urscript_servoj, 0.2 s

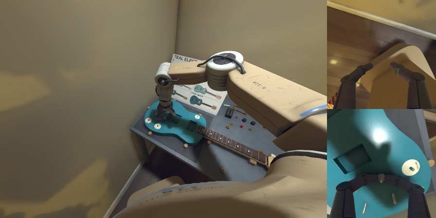R joints 89 10 -109 65 -71 5 46, 460 -169 803, 1 0 -100, -18 98 0, 12, tips 0 -15 129, 0 14 130. L joints 16 28 -120 53 1 -22 -97, 50 331 430, 0 0 -100, 84 -54 0, 40, tips 0 28 146, 0 -28 147. Torso joints 476. Base. Head -20 49. Camera 95 -26 1343, 62 -23 -75, -34 -94 0
servoj([1.5570, 0.1686, -1.8976, 1.1265, -1.2474, 0.0959, 0.7980]) # right
rq_move(231) # right
set_thumb([0.000, -0.015, 0.129]) # right
set_index([0.000, 0.014, 0.130]) # right
servoj([0.2878, 0.4895, -2.0983, 0.9253, 0.0106, -0.3757, -1.6864]) # left
rq_move(175) # left
set_thumb([0.000, 0.028, 0.146]) # left
set_index([0.000, -0.028, 0.147]) # left
set_torso([0.476])
set_base([0.000, 0.000, 0.0000])
set_head([-0.3508, 0.8489])

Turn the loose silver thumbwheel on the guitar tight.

servoj([1.5481, 0.1653, -1.8814, 1.1078, -1.2628, 0.0880, 1.2427]) # right
rq_move(255) # right
set_thumb([0.000, -0.008, 0.125]) # right
set_index([0.000, 0.002, 0.123]) # right
rq_move(174) # left
set_index([0.000, -0.028, 0.146]) # left
set_base([0.000, 0.000, -0.0001])
